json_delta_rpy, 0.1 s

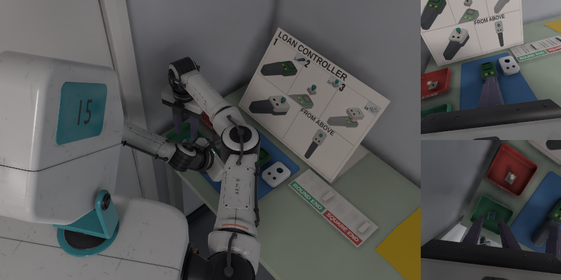R 599 -41 59, 0 0 -100, -33 -94 0, 44. L 526 -228 46, 51 -59 -63, -76 -65 -1, 0. Base. Camera -206 -247 1051, 62 10 -78, 17 -98 1

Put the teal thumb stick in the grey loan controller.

{"right": {"position": {"x": 0.6, "y": 0.1, "z": -1.9}, "rotation": {"roll": -0.1, "pitch": 0.0, "yaw": 0.2}}}
